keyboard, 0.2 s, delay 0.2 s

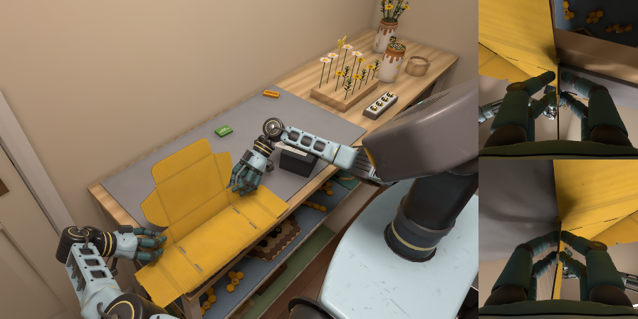R -4 798 710, -53 62 -57, 59 -21 -78, 0, tips 18 -4 130, 19 8 131, -19 6 130, -19 -6 130. L -220 799 514, 70 59 41, -65 30 70, 7, tips 18 11 131, 19 -12 131, -19 -11 131, -19 10 131. Base. Camera 846, 0 69 73, 100 0 0

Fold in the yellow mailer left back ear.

R> w1 i2 q3 j2 L> d4 s4 i3 q1 j3 x7 thumb 0 -1 0 index 0 1 0 middle 0 -2 0 ring 0 2 0
